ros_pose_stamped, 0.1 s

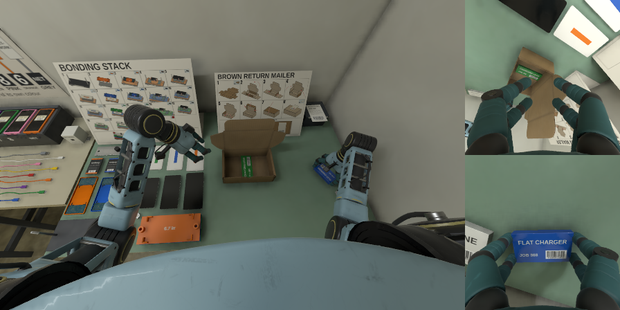R 377 -457 873, 0 0 -100, 91 41 0, 84, tips 19 -50 132, 19 50 131, -19 50 132, -19 -49 131. L 444 63 1056, 17 -44 -88, 90 43 -4, 33, tips 18 24 132, 19 -24 131, -19 -24 131, -19 24 131. Base. Head -7 59. Camera 121 -9 1537, 51 -6 -86, -12 -99 0
right_pose: {position: {x: 0.3774, y: -0.4574, z: 0.8726}, orientation: {x: -0.541, y: -0.841, z: -0.001, w: 0.000}}
right_gripper: {position: 0.0837}
right_thumb: {thumb_x: 0.0186, thumb_y: -0.0499, thumb_z: 0.1315}
right_index: {index_x: 0.0186, index_y: 0.0500, index_z: 0.1315}
right_middle: {middle_x: -0.0186, middle_y: 0.0503, middle_z: 0.1316}
right_ring: {ring_x: -0.0186, ring_y: -0.0493, ring_z: 0.1314}
left_pose: {position: {x: 0.4440, y: 0.0632, z: 1.0560}, orientation: {x: 0.513, y: 0.824, z: -0.144, w: 0.194}}
left_gripper: {position: 0.0326}
left_thumb: {thumb_x: 0.0183, thumb_y: 0.0245, thumb_z: 0.1316}
left_index: {index_x: 0.0186, index_y: -0.0244, index_z: 0.1314}
left_middle: {middle_x: -0.0186, middle_y: -0.0242, middle_z: 0.1311}
left_ring: {ring_x: -0.0186, ring_y: 0.0240, ring_z: 0.1309}
base: {forward: 0.0000, left: 0.0000, turn_left: 0.000}
head: {pan: -0.119, tilt: 1.030}

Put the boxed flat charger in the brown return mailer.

right_pose: {position: {x: 0.3835, y: -0.4390, z: 0.9123}, orientation: {x: -0.483, y: -0.876, z: -0.001, w: 0.001}}
right_gripper: {position: 0.0689}
right_thumb: {thumb_x: 0.0187, thumb_y: -0.0399, thumb_z: 0.1322}
right_index: {index_x: 0.0186, index_y: 0.0326, index_z: 0.1320}
right_middle: {middle_x: -0.0186, middle_y: 0.0331, middle_z: 0.1321}
right_ring: {ring_x: -0.0186, ring_y: -0.0314, ring_z: 0.1319}
left_pose: {position: {x: 0.4439, y: 0.0633, z: 1.0561}, orientation: {x: 0.513, y: 0.824, z: -0.145, w: 0.194}}
left_gripper: {position: 0.0329}
left_ring: {ring_x: -0.0186, ring_y: 0.0237, ring_z: 0.1309}
base: {forward: -0.0002, left: 0.0000, turn_left: 0.000}
